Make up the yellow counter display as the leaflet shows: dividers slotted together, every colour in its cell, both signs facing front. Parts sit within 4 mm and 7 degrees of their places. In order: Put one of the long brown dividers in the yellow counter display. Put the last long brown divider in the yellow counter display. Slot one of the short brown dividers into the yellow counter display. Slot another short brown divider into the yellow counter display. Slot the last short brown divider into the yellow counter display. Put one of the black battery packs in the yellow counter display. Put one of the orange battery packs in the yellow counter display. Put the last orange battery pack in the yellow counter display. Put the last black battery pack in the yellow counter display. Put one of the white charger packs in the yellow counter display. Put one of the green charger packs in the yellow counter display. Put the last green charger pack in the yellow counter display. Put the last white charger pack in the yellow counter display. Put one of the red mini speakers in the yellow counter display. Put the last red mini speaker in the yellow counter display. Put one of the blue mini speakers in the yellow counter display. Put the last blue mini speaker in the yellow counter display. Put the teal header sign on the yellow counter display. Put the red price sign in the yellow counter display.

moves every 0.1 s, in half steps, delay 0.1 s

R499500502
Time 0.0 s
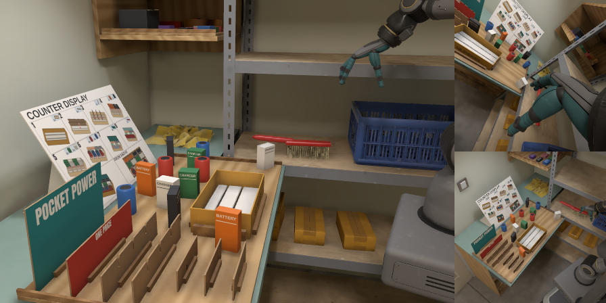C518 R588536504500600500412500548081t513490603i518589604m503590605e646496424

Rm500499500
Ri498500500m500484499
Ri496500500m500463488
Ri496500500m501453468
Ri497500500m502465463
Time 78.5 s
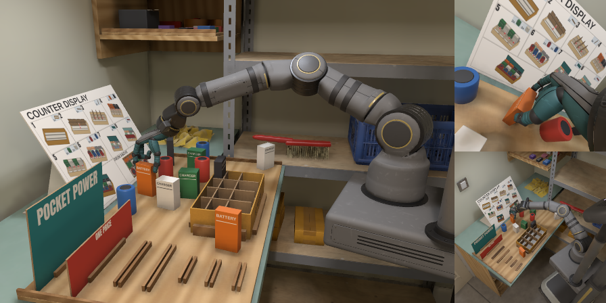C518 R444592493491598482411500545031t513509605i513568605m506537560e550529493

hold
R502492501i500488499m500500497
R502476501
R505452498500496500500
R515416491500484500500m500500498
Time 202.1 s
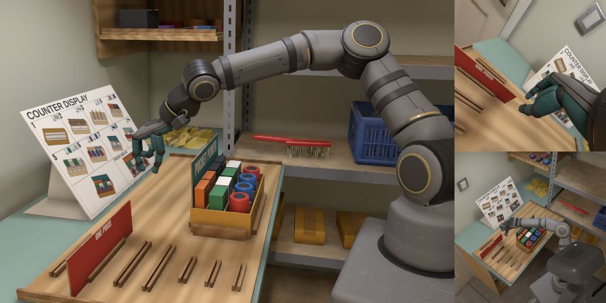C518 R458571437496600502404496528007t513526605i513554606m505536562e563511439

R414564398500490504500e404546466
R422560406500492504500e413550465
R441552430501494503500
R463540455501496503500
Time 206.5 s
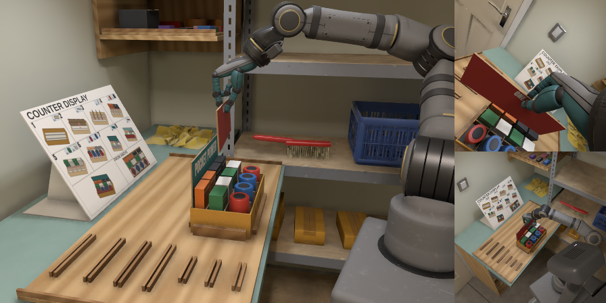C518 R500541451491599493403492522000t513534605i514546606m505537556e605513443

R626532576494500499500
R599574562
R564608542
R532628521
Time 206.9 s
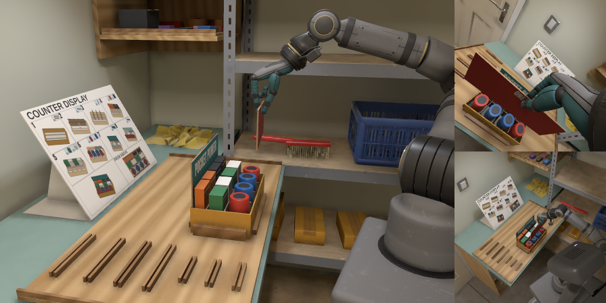C518 R520547463490599491403492522000t513534605i514546606m505537555e621524443

R512632508
R504616502498500499500e518534504
R500590500e511526505
R498558499e505518504
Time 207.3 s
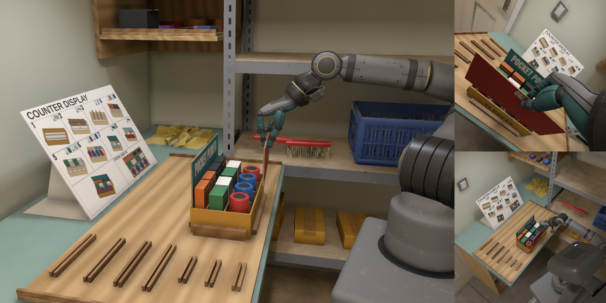C518 R523566464491599490403493522000t513534605i514546606m505537555e627532443

R498530499
hold
hold
hold
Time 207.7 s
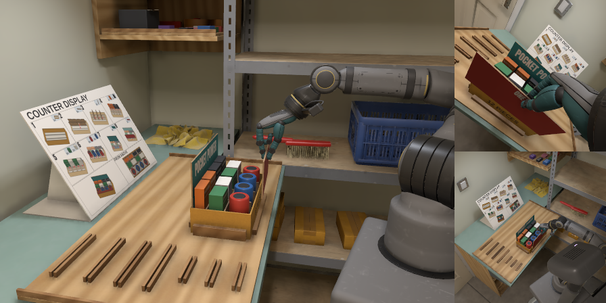C518 R523573464491599489403493522000t513534605i514546606m505537555e628534443

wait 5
R493502501500502500500
R486506502500504500500
R479508504502506501500
R479506504502508501500
R484504502
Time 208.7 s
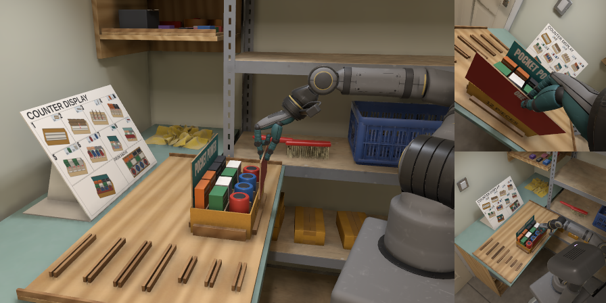C518 R521574464490599490403493524000t513534605i514546606m505537555e627533444

hold
hold
hold
hold
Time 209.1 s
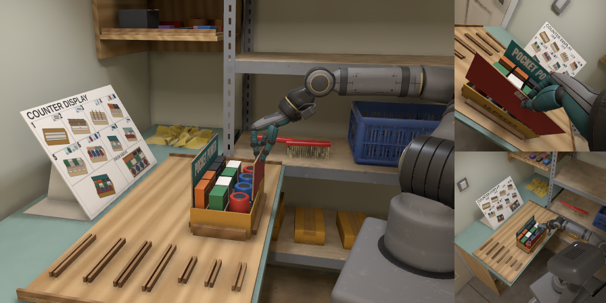C518 R519574465490599491404492526000t513534605i514546606m505537555e625531444

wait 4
R495500502
R489500504498498499500
R489504504
R495510502
R499514502
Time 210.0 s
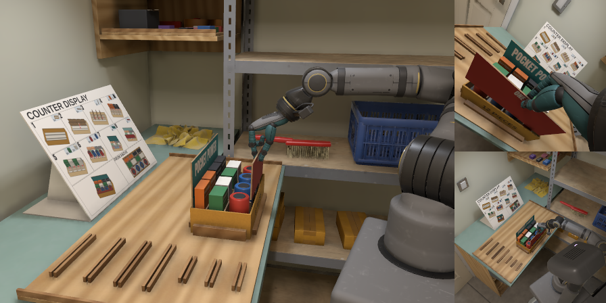C518 R518575465490599490404493525000t513534605i514546606m505537555e624531445

R502514501503500499500
R504512502504502500500t501507498
R502512501507502499500
R501516498514502498500
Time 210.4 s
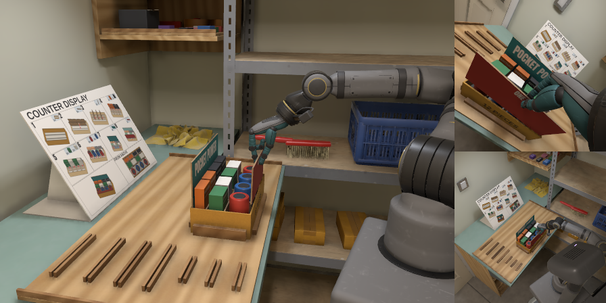C518 R518577465490599491404493526000t513534605i514546606m505537555e624531445

R498520495518502495500
R496518494518502495500
R494514493512502497500
R494512493510502498500
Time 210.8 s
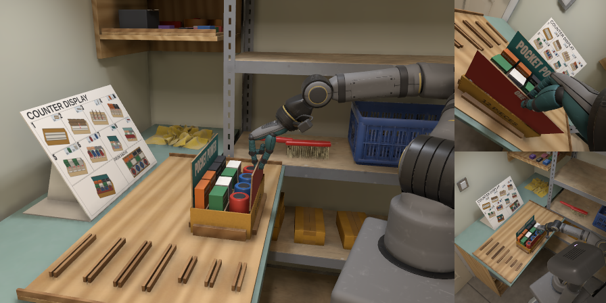C518 R518580465492600500404493526000t513534605i514546606m505537555e624527443

R494512493507500499500
R498508495
hold
hold
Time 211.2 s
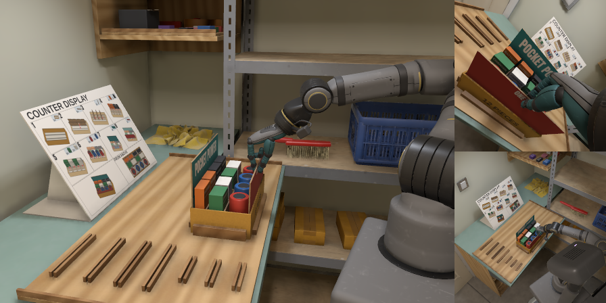C518 R518581464493600504404492526000t513534605i514546606m505537555e623524442

hold
hold
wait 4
R497510501e498504505
R497520501501500498500e495502506
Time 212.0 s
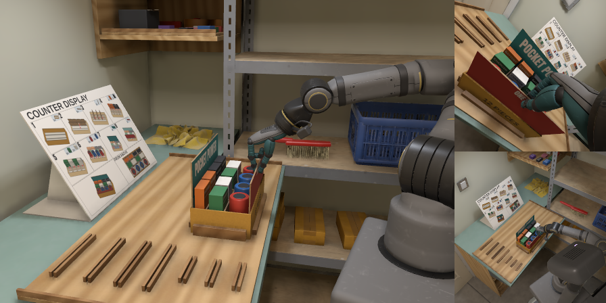C518 R518581463493600504404492526000t513534605i514546606m505537555e623524442

R498530499e492502507
R498538499
R498544499
R498548499
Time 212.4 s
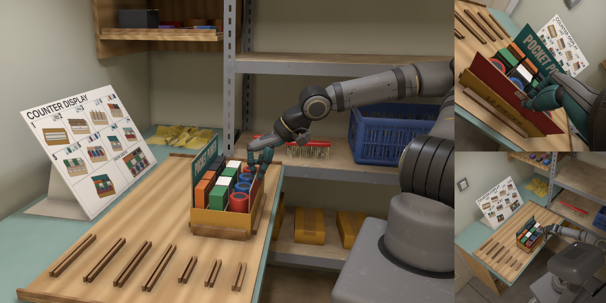C518 R518586463494600505404493526000t513534605i514546606m505537555e622524443

R498542499
R499530502
R499516502
hold
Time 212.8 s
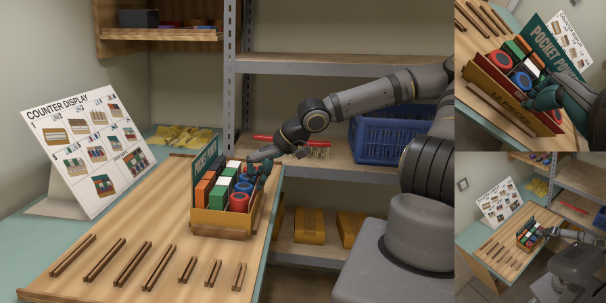C518 R518593463494600505404493526000t513534605i514546606m505537555e620524444

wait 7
R500500500t500504499i501497499
Rt500501500i500499500
R503498499t500499500i500501500
R504496500t500498500i499501500
R504484500t500497500i499502500
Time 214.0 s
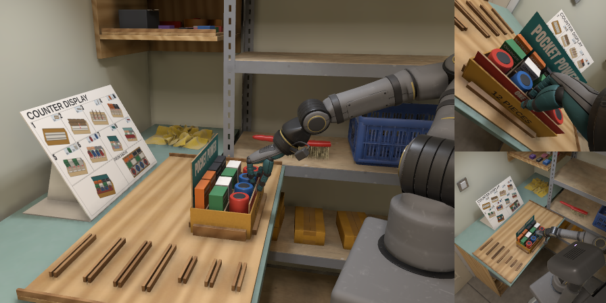C518 R518593463494600505404493526000t513533605i513547606m505537555e620524444

R503468499t500497500i500503500
R503440499t500492499i499507498m500500502
R504418500t500499499i500501498e522504486
R512402499t500495499i499504499m500501503e528508482
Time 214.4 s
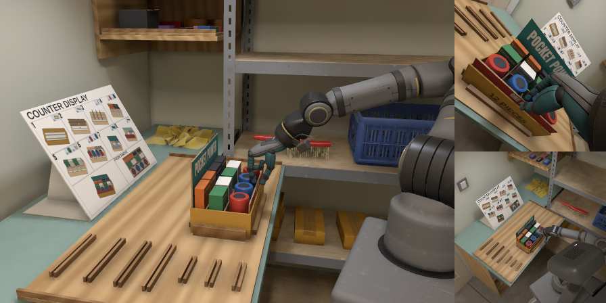C518 R518587463494600505404493526003t513529605i513551605m505537556e621524443

R517398497t500492500i500508500m500500502e528510482
R520414496t500486500i500513501m500500502
R515434496t500483500i500516500m500500502
R508462497t500482500i500517500m500500502
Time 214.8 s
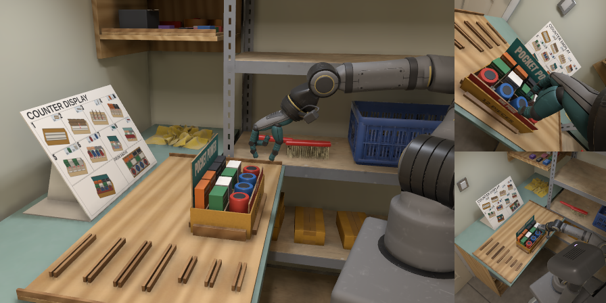C518 R521571462494600505404493526018t512519605i513561605m505537559e626525439

Rt500487500m500499503
hold
hold
hold
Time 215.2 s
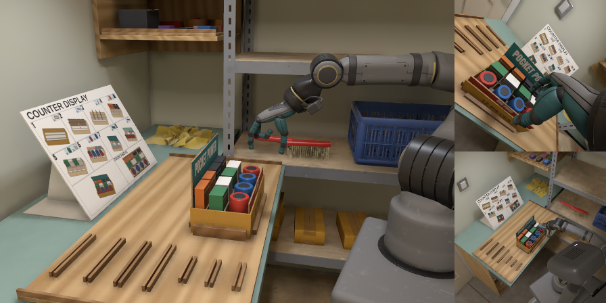C518 R522568462494600505404493526039t512504605i513575605m505537562e627525438

hold
hold
hold
hold
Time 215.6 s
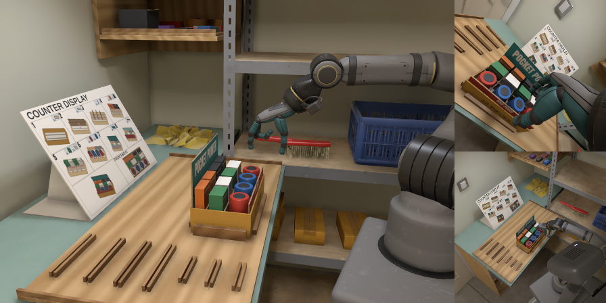C518 R522568462494600505404493526040t512503605i513576605m505536562e627525438

hold
hold
hold
hold
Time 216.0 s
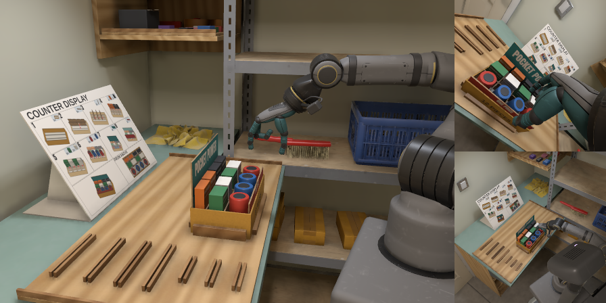C518 R522568462494600505404493526040t512503605i513576605m505536562e627525438

done
